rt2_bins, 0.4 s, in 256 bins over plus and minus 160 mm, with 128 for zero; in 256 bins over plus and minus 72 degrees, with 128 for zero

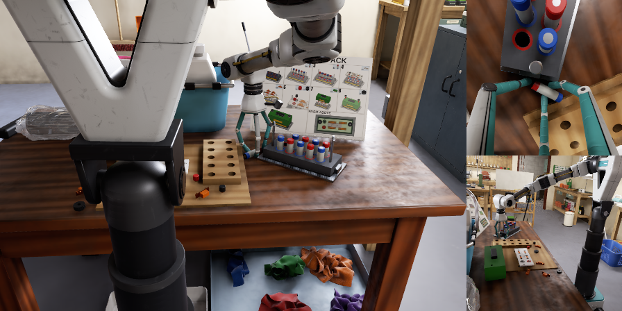R 662 -196 13, -6 -5 -100, -65 76 0, 36, tips 0 -38 200, 16 8 201, -15 9 200. Base. Camera -447 -154 596, 88 2 -47, 3 -100 0

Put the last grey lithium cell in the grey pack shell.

0 128 128 128 128 128 128 227 128 128 128 126 131 126 132 126 128 128 128 128
